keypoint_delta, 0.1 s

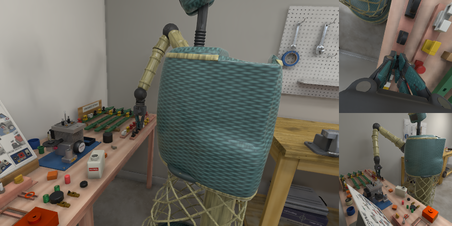R -180 482 1205, 0 100 0, -98 0 19, 9. Base. Camera 529, 2 29 96, 100 -7 0

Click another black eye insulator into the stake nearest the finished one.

R498466501492501502509501498
